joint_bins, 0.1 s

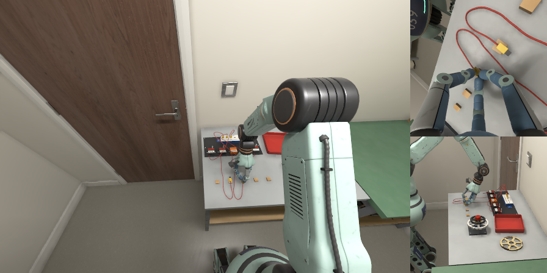R joints 1 35 108 -1 55 0, 357 -10 26, -43 0 -90, 90 -1 -43, 8, tips 0 -16 147, 9 5 147, -8 5 147. Torso joints 287. Base. Camera 51 205 688, 67 -4 -74, -6 -100 0

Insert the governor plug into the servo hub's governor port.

128 127 130 128 126 128 9 128 129 128 128 128 128 128 128 128 128 128 128 128
